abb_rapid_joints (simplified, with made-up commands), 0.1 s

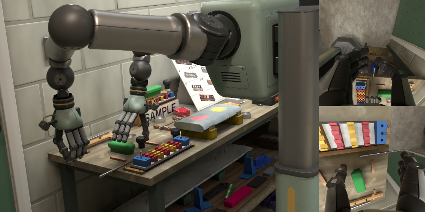R joints 90 10 -101 98 -63 -1 87, 461 95 89, 0 27 -96, -1 96 27, 126, tips 0 -74 145, 23 74 146, 0 74 147, -23 74 146. L joints 124 69 -135 115 -73 6 -47, 439 404 129, 0 -1 -100, 100 1 0, 16, tips 0 18 145, 23 -16 147, 0 -16 147, -23 -16 146. Torso joints 786. Base. Camera -563 1248 585, 60 -76 -25, -80 -60 -6
T_ROB_R: MoveAbsJ [90.1,9.8,-101.3,97.8,-63.3,-1.2,86.8], v10, fine, tool0;
T_ROB_R: g_MoveTo 126.1;
T_ROB_R: Set_thumb [0.0,-74.4,145.5];
T_ROB_R: Set_index [23.0,74.2,146.4];
T_ROB_R: Set_middle [0.0,74.2,146.8];
T_ROB_R: Set_ring [-23.0,74.4,146.1];
T_ROB_L: MoveAbsJ [124.5,69.1,-134.8,115.0,-73.4,5.7,-47.4], v10, fine, tool0;
T_ROB_L: g_MoveTo 15.5;
T_ROB_L: Set_thumb [0.0,17.6,144.7];
T_ROB_L: Set_index [23.0,-15.9,146.6];
T_ROB_L: Set_middle [0.0,-15.6,146.5];
T_ROB_L: Set_ring [-23.0,-15.6,146.3];
Set_torso [786.3];
Set_base [0.0,0.0,0.0];

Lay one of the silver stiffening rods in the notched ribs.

T_ROB_R: MoveAbsJ [90.1,10.4,-101.4,98.1,-63.3,-0.9,86.0], v30, fine, tool0;
T_ROB_R: g_MoveTo 125.6;
T_ROB_R: Set_thumb [0.0,-71.4,145.4];
T_ROB_R: Set_index [23.0,70.2,147.4];
T_ROB_R: Set_middle [0.0,70.2,146.8];
T_ROB_R: Set_ring [-23.0,69.4,147.0];
T_ROB_L: MoveAbsJ [124.2,68.9,-134.8,115.0,-73.2,5.6,-47.2], v20, fine, tool0;
T_ROB_L: Set_thumb [0.0,17.5,144.8];
T_ROB_L: Set_index [23.0,-16.3,146.7];
T_ROB_L: Set_middle [0.0,-16.0,146.6];
T_ROB_L: Set_ring [-23.0,-16.0,146.4];
Set_base [0.0,-0.1,0.0];
